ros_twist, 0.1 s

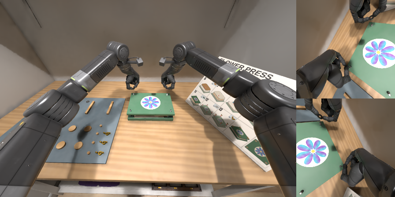R 657 -117 99, -25 -15 -96, 83 48 -29, 5, tips 17 32 107, 18 59 108, 6 45 65, -10 42 58, -22 41 52. L 657 92 98, -25 14 -96, -83 48 29, 6, tips 17 -31 107, 18 -60 108, 6 -45 64, -11 -42 58, -22 -41 52. Base. Head 0 30. Camera 182 0 434, 76 0 -65, 0 -100 0

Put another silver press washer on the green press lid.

right_twist: {linear: {x: 0.003, y: 0.002, z: -0.013}, angular: {x: 0.00, y: 0.00, z: 0.00}}
right_gripper: {position: 0.000}
right_thumb: {thumb_x: 0.000, thumb_y: 0.000, thumb_z: 0.000}
right_index: {index_x: 0.000, index_y: 0.000, index_z: 0.000}
right_middle: {middle_x: 0.000, middle_y: 0.000, middle_z: 0.000}
right_ring: {ring_x: 0.000, ring_y: 0.000, ring_z: 0.000}
right_little: {little_x: 0.000, little_y: 0.000, little_z: 0.000}
left_twist: {linear: {x: 0.003, y: -0.002, z: -0.013}, angular: {x: 0.00, y: 0.00, z: 0.00}}
left_gripper: {position: 0.002}
left_thumb: {thumb_x: 0.000, thumb_y: 0.000, thumb_z: 0.000}
left_index: {index_x: 0.000, index_y: 0.000, index_z: 0.000}
left_middle: {middle_x: 0.000, middle_y: 0.000, middle_z: 0.000}
left_ring: {ring_x: 0.000, ring_y: 0.000, ring_z: 0.000}
left_little: {little_x: 0.000, little_y: 0.000, little_z: 0.000}
cmd_vel: {linear: {x: 0.000, y: 0.000}, angular: {z: 0.00}}
head: {pan: 0.00, tilt: 0.00}
